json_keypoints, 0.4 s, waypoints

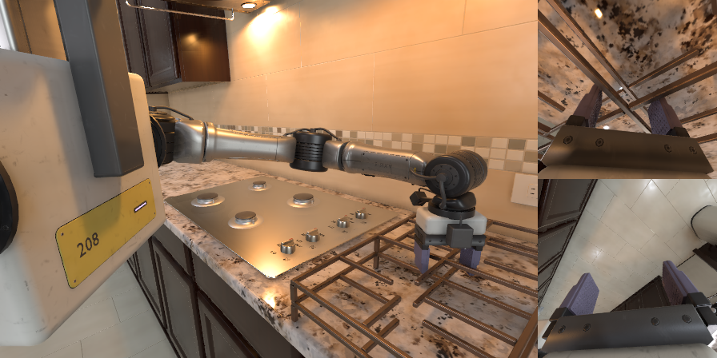R 323 -501 1180, 0 0 -100, 0 -100 0, 94. L 605 132 983, 0 0 -100, 100 -8 0, 68. Base. Camera 324 -352 1289, -7 96 -26, 100 6 -6
{"right": {"points": [322.7, -500.6, 1299.6, 322.7, -443.6, 1179.6, 322.7, -557.6, 1179.6]}, "left": {"points": [605.1, 131.7, 1103.1, 648.9, 128.6, 983.0, 560.9, 135.7, 983.2]}, "base": [0.0, 0.0, 0.000]}

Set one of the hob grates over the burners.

{"left": {"points": [605.0, 131.2, 1103.1, 634.3, 129.3, 983.1, 575.2, 134.2, 983.2]}, "base": [-0.1, -0.1, 0.000]}
